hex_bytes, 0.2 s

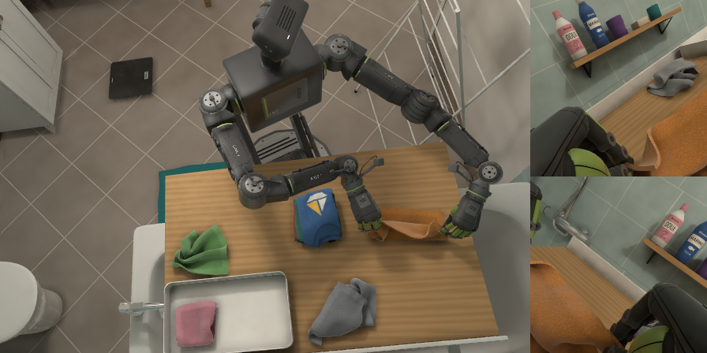R 208 1312 350, 23 90 -37, 31 -43 -85, 0, tips 17 37 125, 22 52 126, 8 50 126, -13 47 122, -28 49 109. L 420 1322 329, -36 89 -28, 32 41 86, 0, tips 17 -43 124, 22 -52 126, 3 -45 125, -13 -47 122, -27 -49 109. Base. Camera 2248, -10 92 38, 99 11 0

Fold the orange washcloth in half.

85773284C7797CE826FFF80080080080080080080080080080080080080080080080889B85086D7F1855FFF800800800800800800800800800800800800800800800800800800
